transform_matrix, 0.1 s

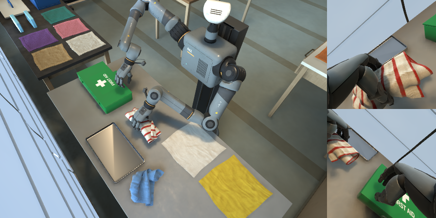R 480 -253 147, 1 1 -100, 100 8 1, 30, tips 16 24 123, 26 70 124, 6 70 125, -15 70 121. L 557 9 81, 1 -2 -100, -100 -6 -1, 70, tips 17 7 123, 27 -80 125, 6 -79 125, -15 -79 121. Base. Camera 893 604 1106, -40 -46 -80, -78 63 3
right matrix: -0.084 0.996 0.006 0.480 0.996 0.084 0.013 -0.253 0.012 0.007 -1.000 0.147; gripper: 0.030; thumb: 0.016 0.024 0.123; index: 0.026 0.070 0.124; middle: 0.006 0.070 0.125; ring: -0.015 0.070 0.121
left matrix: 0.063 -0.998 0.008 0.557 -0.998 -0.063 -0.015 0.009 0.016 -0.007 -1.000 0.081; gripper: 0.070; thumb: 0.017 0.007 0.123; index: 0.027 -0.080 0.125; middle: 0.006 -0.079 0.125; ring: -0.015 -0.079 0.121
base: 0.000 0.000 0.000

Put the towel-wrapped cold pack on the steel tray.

right matrix: -0.084 0.996 0.006 0.480 0.996 0.084 0.013 -0.253 0.012 0.007 -1.000 0.146; index: 0.025 0.070 0.124; middle: 0.006 0.070 0.124
left matrix: 0.063 -0.998 0.007 0.560 -0.998 -0.063 -0.014 0.009 0.014 -0.006 -1.000 0.082; gripper: 0.056; thumb: 0.018 -0.025 0.125; index: 0.025 -0.062 0.122; middle: 0.006 -0.070 0.122; ring: -0.015 -0.074 0.120
